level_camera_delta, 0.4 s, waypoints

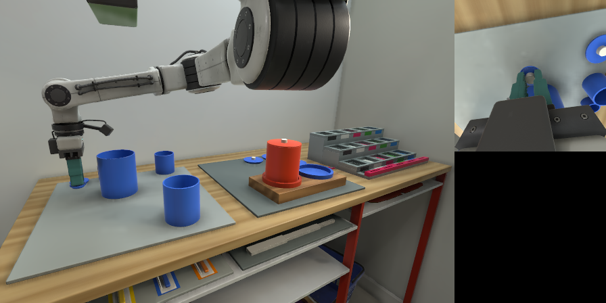R -403 246 596, 0 100 0, -47 0 88, 16. Base. Camera 316, 0 26 96, 100 -2 0

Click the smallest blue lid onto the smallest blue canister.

R477474596501507500484
